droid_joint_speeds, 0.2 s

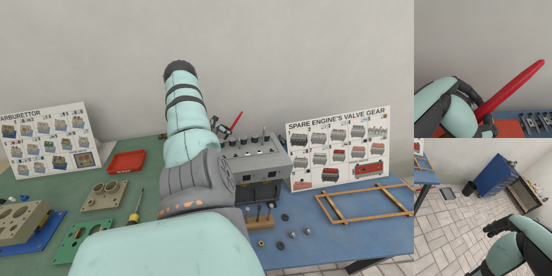R joints 120 106 -104 124 106 -62 50, 455 -326 1074, 0 0 -100, 98 21 0, 81, tips 13 -10 103, 18 89 104, 3 90 105. L joints 31 111 -110 95 96 56 88, 253 698 860, 87 -20 -45, -7 -96 28, 4, tips 16 -27 90, 16 -49 90, 5 -38 52. Torso joints 230. Base. Head 80 39. Camera 81 85 1364, 5 77 -64, 97 -18 -14

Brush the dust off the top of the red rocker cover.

[0.00, 0.00, 0.00, 0.00, 0.00, 0.00, 0.00, 0.00, 0.000, 0.000, 0.000, 0.000, 0.000, 0.000, 0.000, 0.000, 0.000, -0.39, 0.09, -0.26, 0.10, -0.47, 0.43, 0.04, 1.00, 0.000, 0.000, 0.000, 0.000, 0.000, 0.000, 0.000, 0.000, 0.000, 0.000, 0.000, 0.000, 0.00, 0.00, 0.00]
